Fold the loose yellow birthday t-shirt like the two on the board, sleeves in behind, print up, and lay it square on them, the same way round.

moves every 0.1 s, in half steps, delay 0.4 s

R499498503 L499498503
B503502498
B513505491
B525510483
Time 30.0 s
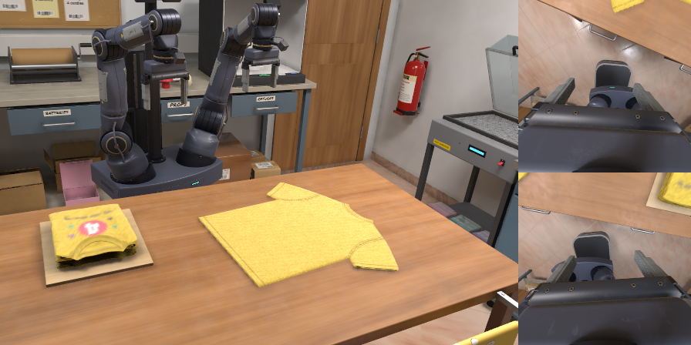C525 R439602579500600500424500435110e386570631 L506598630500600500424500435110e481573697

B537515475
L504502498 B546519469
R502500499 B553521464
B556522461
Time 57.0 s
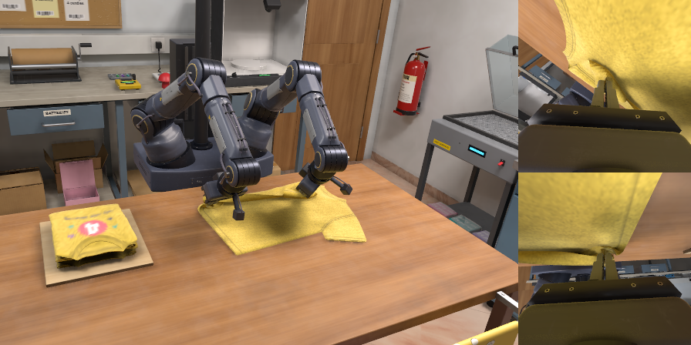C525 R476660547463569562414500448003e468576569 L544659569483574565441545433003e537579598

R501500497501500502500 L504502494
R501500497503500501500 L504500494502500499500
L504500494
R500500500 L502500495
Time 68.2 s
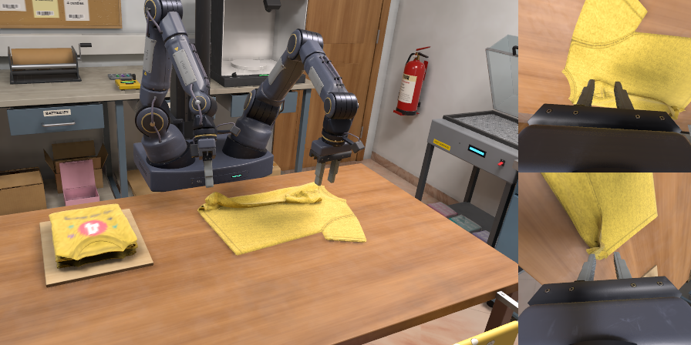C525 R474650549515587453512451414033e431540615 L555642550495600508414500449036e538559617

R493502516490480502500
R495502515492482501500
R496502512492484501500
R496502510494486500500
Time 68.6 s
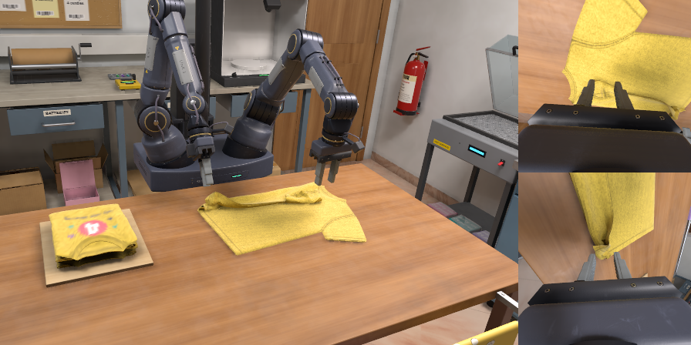C525 R473651553523583449527444422033e432540622 L555642550495600508414500449036e538559617

R497500508496492500500
hold
hold
hold
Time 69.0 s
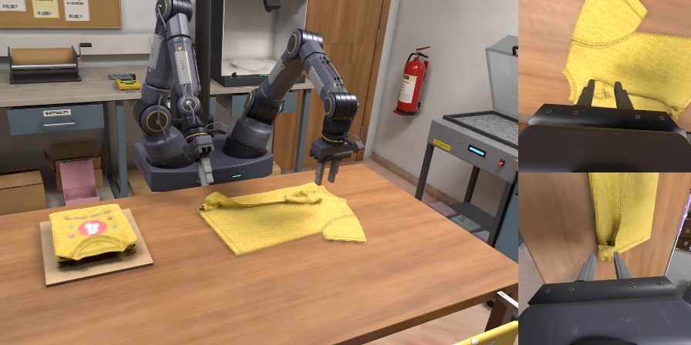C525 R472652556530580447538440430033e438541629 L555642550495600508414500449036e538559617

R499504498
R501510493500500500497
R504514488
R503518486500500500497
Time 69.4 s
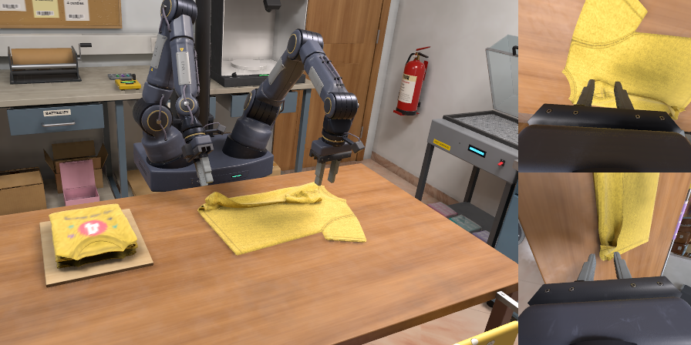C525 R472652557532579447540438432033e440542632 L555642550495600508414500449036e538559617

R503522486
R504522483
R506522482
R504520483
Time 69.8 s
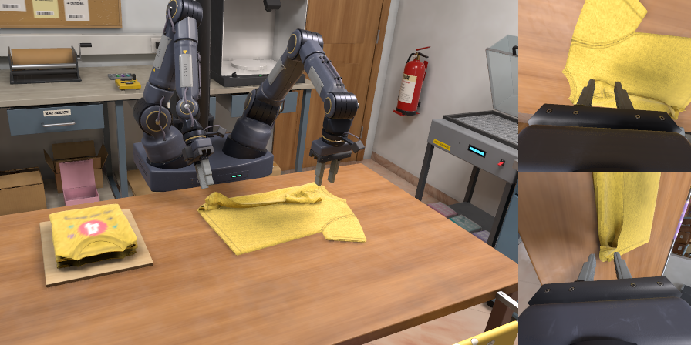C525 R472654555531579447540438432033e445543630 L555642550495600508414500449036e538559617

R502516488
R501512491
hold
R498502501
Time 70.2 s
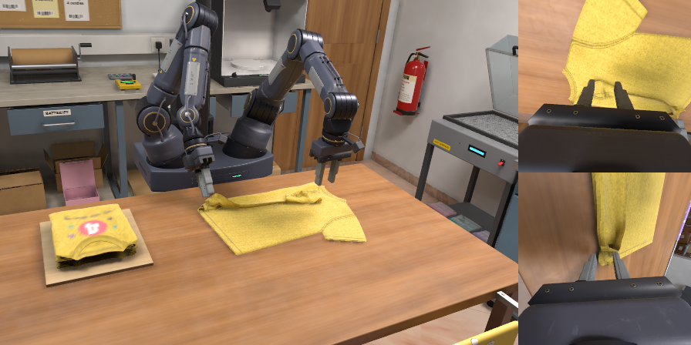C525 R473659551531579447540438432030e458548627 L555642550495600508414500449036e538559617

hold
R498498501500500500497
hold
hold
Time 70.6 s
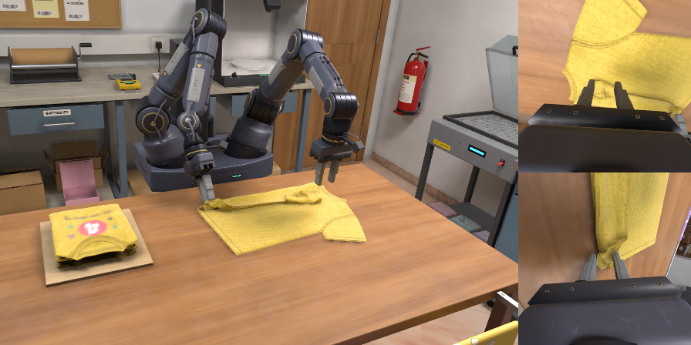C525 R474662549531579447540438432030e463551624 L555642550495600508414500449036e538559617

R499500503
hold
R499500503500500500497
R498498501
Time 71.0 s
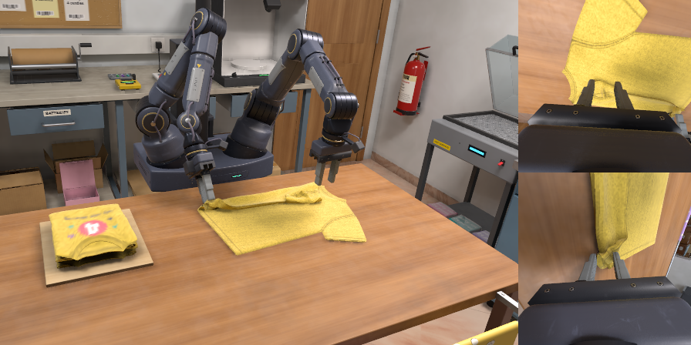C525 R474662549531579447540439432030e463551624 L555642550495600508414500449036e538559617

R498498501500500500497
hold
R498500501500500500497
hold
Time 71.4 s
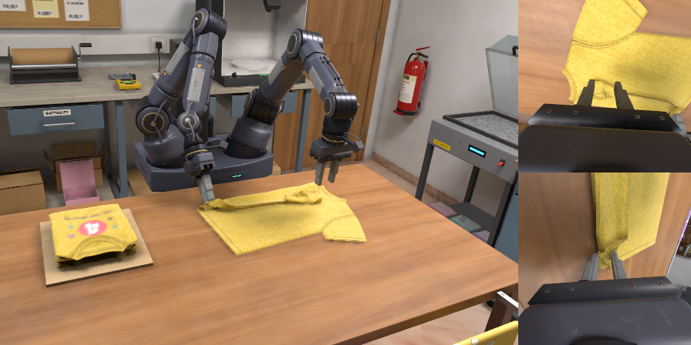C525 R474662549531579447540439432024e463551624 L555642550495600508414500449036e538559617

hold
R499498503499500498497
hold
R499498503500500500497
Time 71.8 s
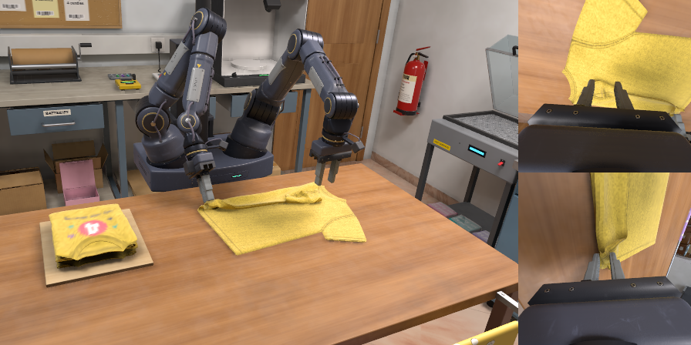C525 R474662549531579447540439432018e463551624 L555642550495600508414500449036e538559617

hold
R500498500500500500497
hold
R498500501
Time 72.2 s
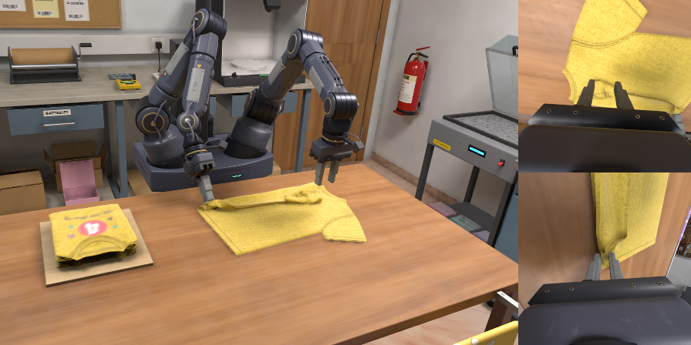C525 R474662549532579447540438432015e464551624 L555642550495600508414500449036e538559617

R496500502500500500497
hold
R499498503
hold
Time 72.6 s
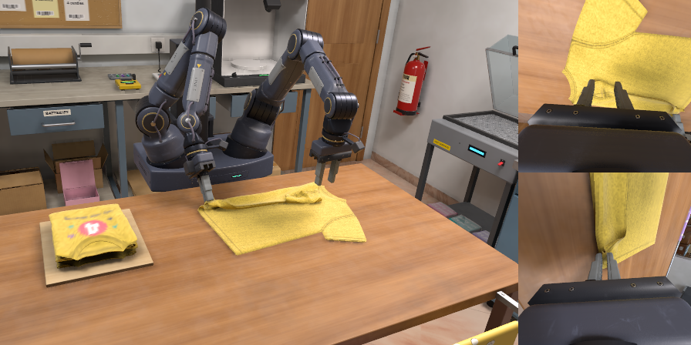C525 R474662549532579447540438432009e463551624 L555642550495600508414500449036e538559617

hold
hold
R498498501508500503500
R497492499512500508500
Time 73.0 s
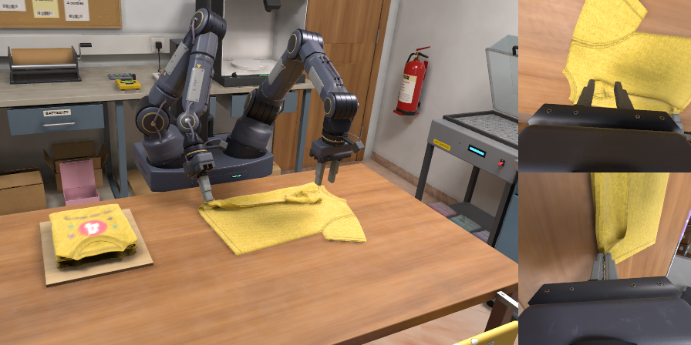C525 R474662549531579447540439432003e463551624 L555642550495600508414500449036e538559617

R497490497515500509500
R497490499516500508500
R498488494515500509500
R497484493512500508500
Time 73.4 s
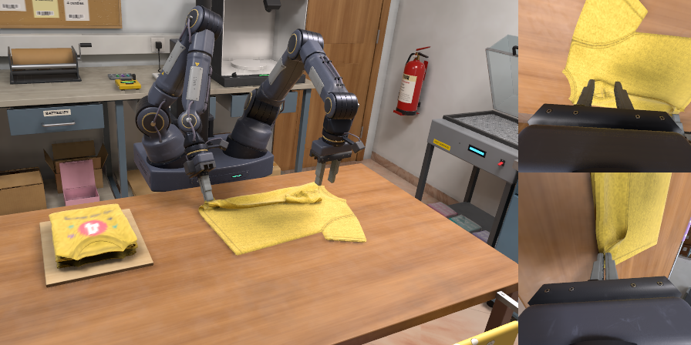C525 R474661549530581450541442430003e460549622 L555642550495600508414500449036e538559617

R496486495512500508500
R499490498516500508500
R501492497520500511500
R500492494522500512500
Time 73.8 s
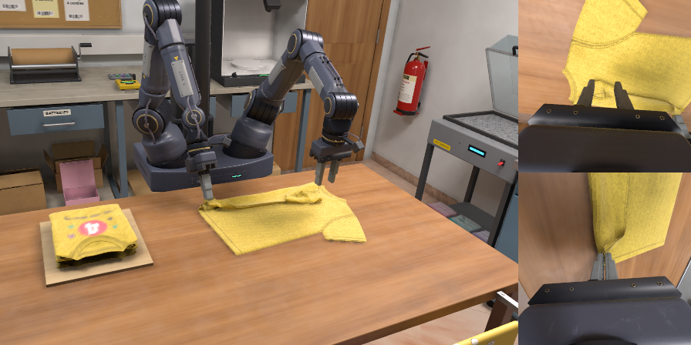C525 R474659548524588459545453424003e432541603 L555642550495600508414500449036e538559617

R500494494523500514500
R500498494526500515500
R501500491528498515500
R500502489526500515500
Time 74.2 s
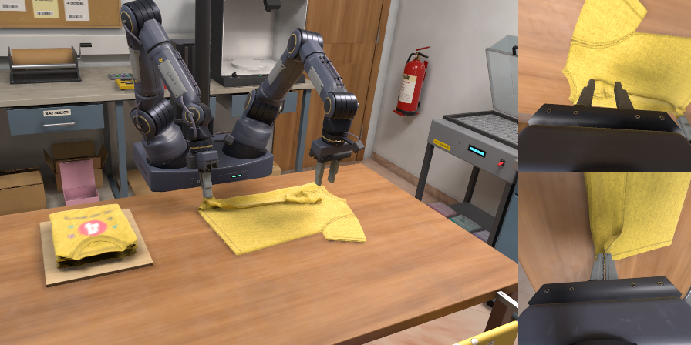C525 R473657546517594470548466419003e420543593 L555642550495600508414500449036e538559617

R500502489527500517500
R502500488528500516500
R503500486528500515500
R503500486528500516500
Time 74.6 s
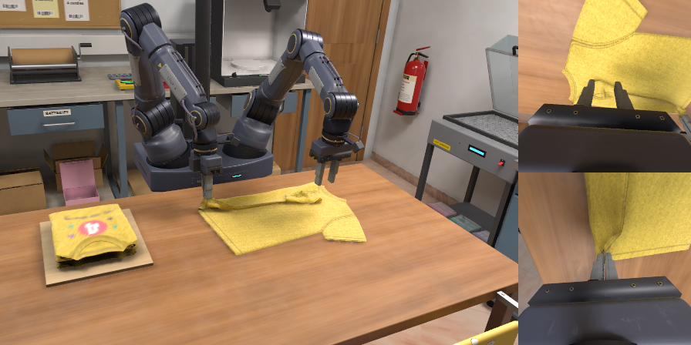C525 R473657544507599489551487415003e421546586 L555642550495600508414500449036e538559617

R501500487527500517500
R499500487526500515500
R500502489523500514500
R501504491523500514500
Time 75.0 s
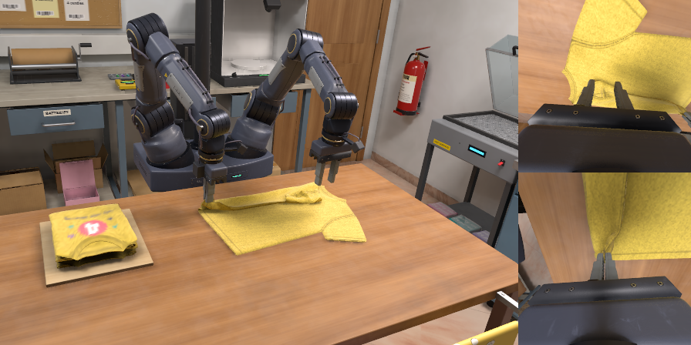C525 R474657541494599510551512415003e427551577 L555642550495600508414500449036e538559617

R503506492523500514500
R501506491521500513500
R501506493520500511500
R500506496518500512500
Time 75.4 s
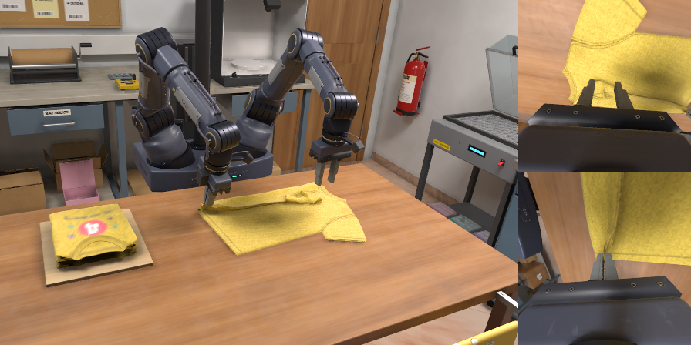C525 R474657538483594529548533419003e435559568 L555642550495600508414500449036e538559618

R500508494518500512500
R500508494517500510500
R500508496514500507500
R502504499509500505500
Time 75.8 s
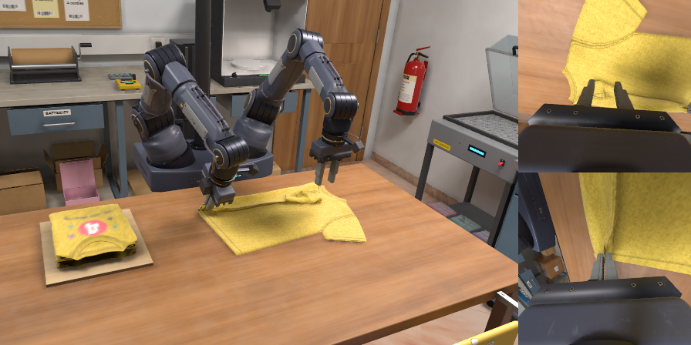C525 R475659536475587543544550426003e442567561 L555642550495600508414500449036e538559618

hold
R499498503
hold
hold
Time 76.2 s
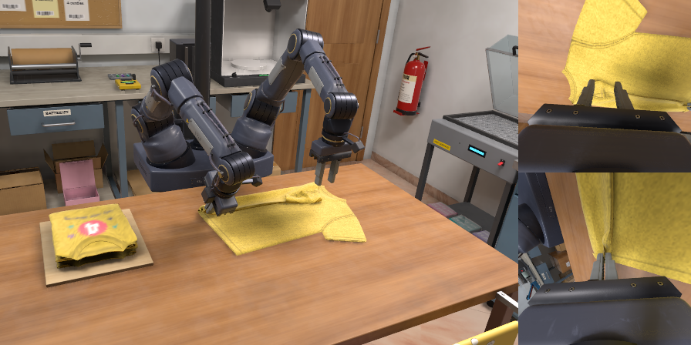C525 R475661535469579553541561432003e447576556 L555642550495600508414500449036e538559618

R498498501500500500510
hold
hold
R499500503
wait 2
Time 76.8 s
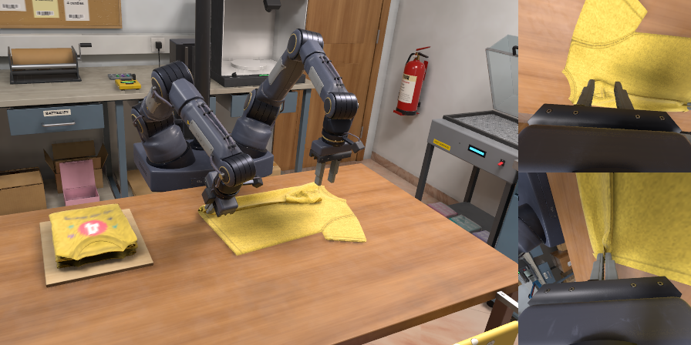C525 R475660535468578553540562433003e447577555 L555642550495600508414500449036e538559618

R501498502499500498513
hold
hold
hold
R498498501498500501500
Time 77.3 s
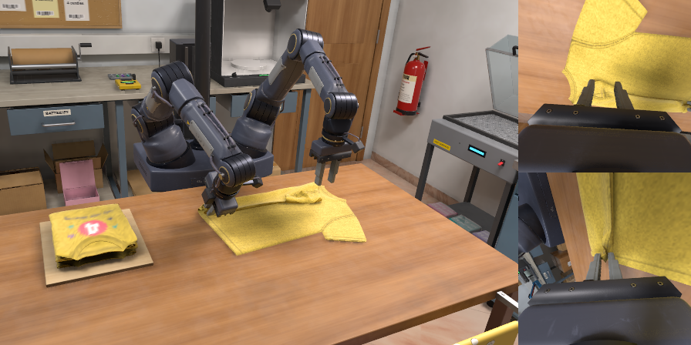C525 R475661535468578553540562433013e447577555 L555642550495600508414500449036e538559618

R500496500495500498500
R503492497491500495500
R506488493486500493500
R508488493483500490500
R510484492479500487500
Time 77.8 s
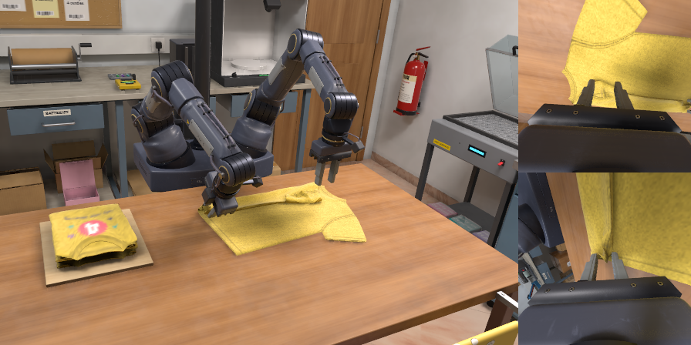C525 R475660535469579552541561432026e447577555 L555642550495600508414500449036e538559618

R511482489478500488500
R513480488475500486500
R513480488474500485500
R512478487474500485500
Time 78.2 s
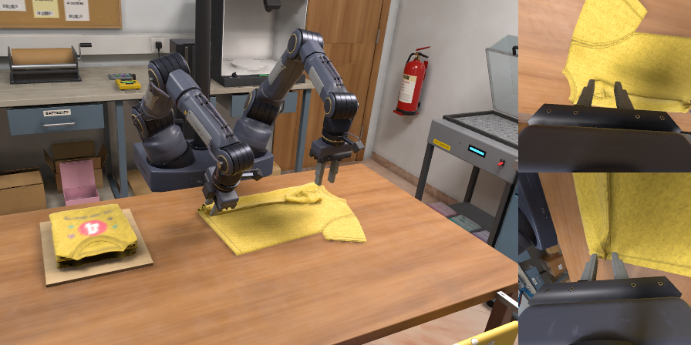C525 R477658533474586544544551426026e445572558 L555642550495600508414500449036e538559618

R514478486474500485500
R513480488477500486500
R511480489477500486500
R511482489478500488500
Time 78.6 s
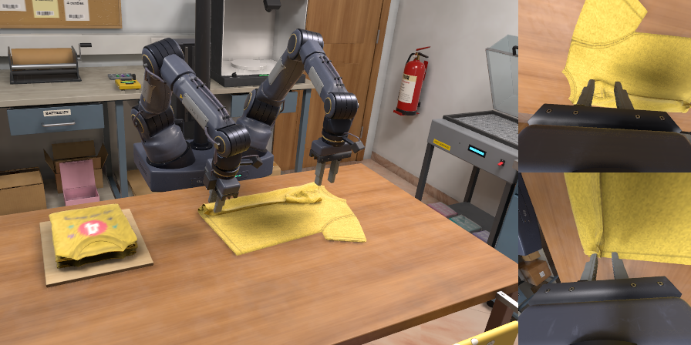C525 R479654530484595527548532418026e440564563 L555642550495600508414500449036e538559618

R509484490483500490500
R508486493485500491500
R507488495488500492500
hold
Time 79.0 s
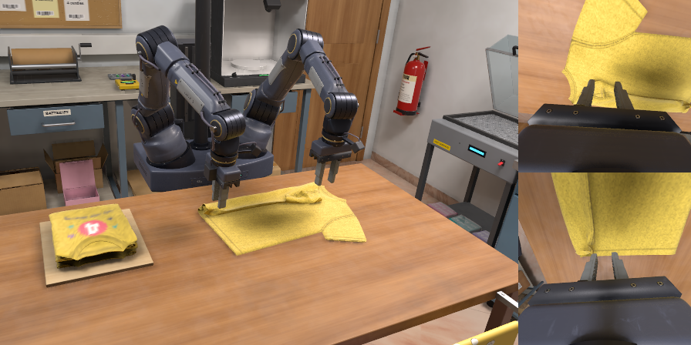C525 R482650527494599510551511415026e435558569 L555642550495600508414500449036e538559618

hold
hold
B504500500
B516500500
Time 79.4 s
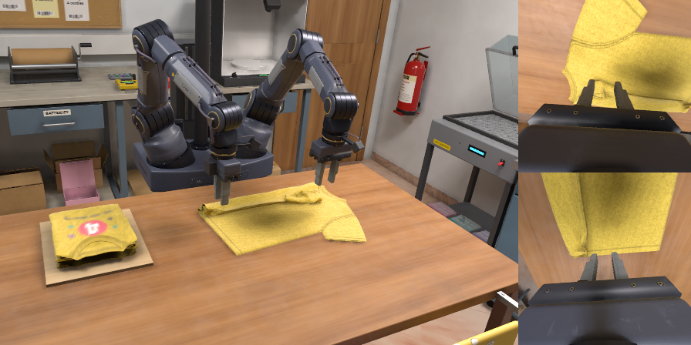C525 R484648525500600500551500414026e432554573 L555642550495600508414500449036e538559617

B528500500
R502502495 B533500500
B528500500
B514500500
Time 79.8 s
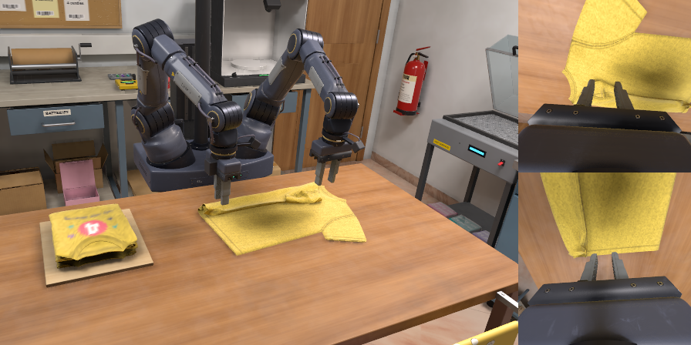C525 R484647525500600500551500414026e432554572 L555641549495600508414500449036e539559617

hold
hold
hold
hold
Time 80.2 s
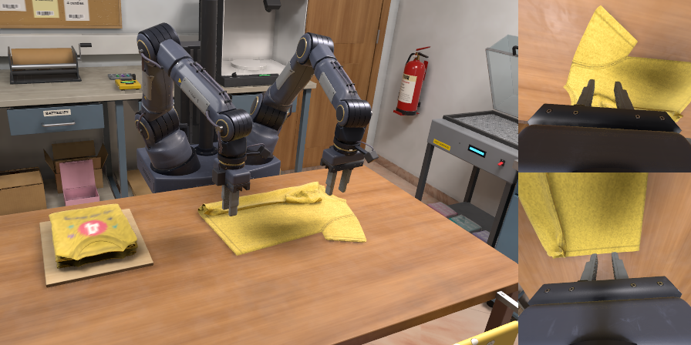C525 R490648512500600500551500414026e437555561 L561642537495600509414500449036e544559606

hold
hold
hold
R500500500 L502502499500506500500
